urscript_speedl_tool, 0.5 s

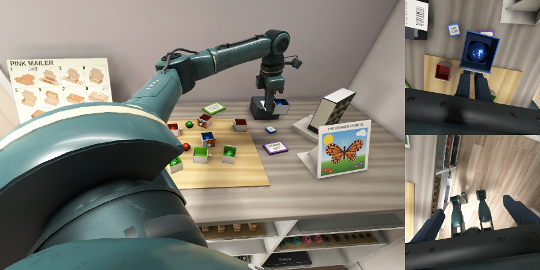R 370 154 32, 0 100 0, 55 0 -84, 110. L 236 328 548, 15 99 0, 1 -1 -100, 10. Base. Head 57 40. Camera 505, 0 65 76, 100 0 0

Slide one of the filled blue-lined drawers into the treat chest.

speedl(in_tool([0.000, 0.000, 0.000, 0.00, 0.00, 0.00]), a=5) # right
rq_move(0) # right
speedl(in_tool([0.024, 0.006, -0.034, 0.11, 0.00, -0.70]), a=5) # left
rq_move(255) # left
set_base([0.000, 0.000, 0.000])
set_head([0.00, 0.00])
